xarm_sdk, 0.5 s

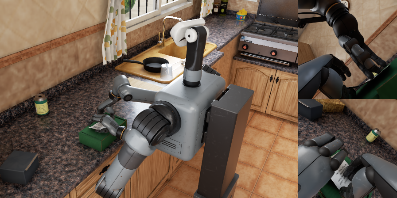R 505 -58 988, -20 1 -98, 94 29 -18, 26, tips 17 25 124, 25 68 125, 6 68 125, -14 68 121. L 519 15 997, 85 20 -48, -48 -4 -88, 31, tips 17 -23 123, 26 -70 124, 6 -71 124, -15 -71 121. Base. Camera -344 917 1866, 46 -73 -50, -84 -55 4
right.set_servo_cartesian([504.6, -57.9, 987.6, -169.4, -3.8, 106.4])
right.set_gripper_position(230)
right.move_thumb(16.8, 25.5, 123.6)
right.move_index(25.4, 67.8, 125.0)
right.move_middle(5.6, 68.3, 124.7)
right.move_ring(-14.5, 68.1, 120.9)
left.set_servo_cartesian([519.2, 15.0, 997.5, -118.7, 3.8, -78.8])
left.set_gripper_position(277)
left.move_thumb(16.8, -22.7, 123.3)
left.move_index(25.7, -70.4, 124.5)
left.move_middle(5.6, -70.6, 124.4)
left.move_ring(-14.7, -70.7, 121.0)
base.move(0.0, 0.0, 0.0)

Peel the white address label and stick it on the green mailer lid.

right.set_servo_cartesian([503.8, -58.0, 978.3, -169.4, -3.9, 106.4])
right.set_gripper_position(232)
right.move_thumb(17.1, 25.7, 123.7)
right.move_index(25.7, 68.3, 125.0)
right.move_middle(5.6, 68.9, 125.1)
right.move_ring(-14.6, 68.1, 120.9)
left.set_servo_cartesian([519.1, 14.9, 997.0, -118.7, 3.8, -78.8])
left.set_gripper_position(279)
left.move_thumb(16.9, -22.5, 123.3)
left.move_index(25.5, -70.5, 124.4)
left.move_ring(-14.3, -70.5, 120.9)
